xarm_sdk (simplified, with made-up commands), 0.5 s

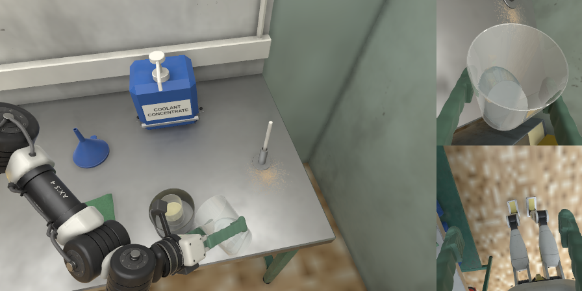R 427 77 398, 0 0 -100, 0 -100 0, 124. L 554 485 97, 73 40 -55, 68 -32 66, 83. Camera 501 270 717, 11 59 -80, 98 -19 -1
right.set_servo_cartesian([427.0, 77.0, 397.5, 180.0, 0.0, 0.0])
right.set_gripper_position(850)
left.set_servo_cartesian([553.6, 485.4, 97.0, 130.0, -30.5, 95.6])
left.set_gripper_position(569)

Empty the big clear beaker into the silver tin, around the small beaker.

right.set_servo_cartesian([426.8, 77.0, 397.8, 180.0, 0.0, 0.0])
left.set_servo_cartesian([532.3, 481.8, 93.0, 126.3, -24.9, 98.3])
left.set_gripper_position(551)
